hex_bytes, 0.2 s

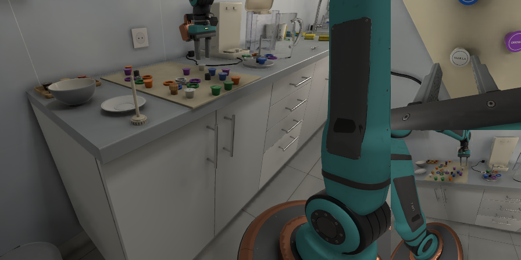R 27 168 970, 1 100 0, -74 1 -68, 45. Camera 1085, -1 47 88, 100 3 0

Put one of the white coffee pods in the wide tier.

7FF802806800800800985
